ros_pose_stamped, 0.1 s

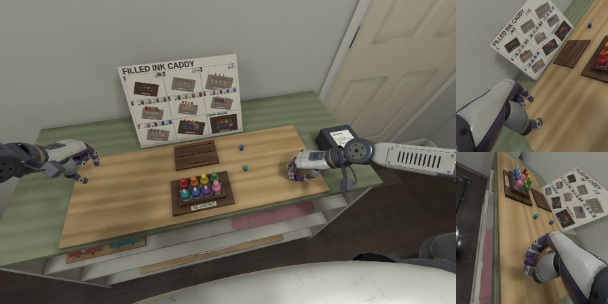R 420 -331 830, 4 5 -100, 58 81 6, 15, tips 15 31 124, 24 61 125, 6 61 125, -10 40 66, -21 39 59. L 501 293 964, 0 0 -100, -91 42 0, 25, tips 15 -19 125, 15 -74 125, 6 -43 74, -10 -40 66, -22 -39 59. Base. Camera 122 -16 1449, 59 -13 -80, -22 -98 0
right_pose: {position: {x: 0.4203, y: -0.3306, z: 0.8297}, orientation: {x: 0.305, y: 0.952, z: 0.028, w: 0.010}}
right_gripper: {position: 0.0147}
right_thumb: {thumb_x: 0.0152, thumb_y: 0.0312, thumb_z: 0.1240}
right_index: {index_x: 0.0242, index_y: 0.0607, index_z: 0.1253}
right_middle: {middle_x: 0.0060, middle_y: 0.0610, middle_z: 0.1250}
right_ring: {ring_x: -0.0098, ring_y: 0.0399, ring_z: 0.0659}
right_little: {little_x: -0.0214, little_y: 0.0392, little_z: 0.0593}
left_pose: {position: {x: 0.5008, y: 0.2926, z: 0.9643}, orientation: {x: -0.539, y: 0.842, z: -0.001, w: 0.000}}
left_gripper: {position: 0.0249}
left_thumb: {thumb_x: 0.0152, thumb_y: -0.0189, thumb_z: 0.1247}
left_index: {index_x: 0.0148, index_y: -0.0743, index_z: 0.1253}
left_middle: {middle_x: 0.0064, middle_y: -0.0434, middle_z: 0.0741}
left_ring: {ring_x: -0.0098, ring_y: -0.0403, ring_z: 0.0656}
left_little: {little_x: -0.0215, little_y: -0.0393, little_z: 0.0593}
base: {forward: 0.0000, left: 0.0000, turn_left: 0.000}

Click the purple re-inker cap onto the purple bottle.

right_gripper: {position: 0.0081}
right_thumb: {thumb_x: 0.0152, thumb_y: 0.0333, thumb_z: 0.1240}
right_index: {index_x: 0.0232, index_y: 0.0558, index_z: 0.1253}
right_middle: {middle_x: 0.0060, middle_y: 0.0570, middle_z: 0.1250}
right_ring: {ring_x: -0.0099, ring_y: 0.0396, ring_z: 0.0657}
right_little: {little_x: -0.0210, little_y: 0.0391, little_z: 0.0589}
left_gripper: {position: 0.0246}
left_thumb: {thumb_x: 0.0153, thumb_y: -0.0188, thumb_z: 0.1247}
left_index: {index_x: 0.0147, index_y: -0.0741, index_z: 0.1253}
left_middle: {middle_x: 0.0064, middle_y: -0.0433, middle_z: 0.0742}
left_ring: {ring_x: -0.0095, ring_y: -0.0402, ring_z: 0.0652}
left_little: {little_x: -0.0215, little_y: -0.0395, little_z: 0.0593}
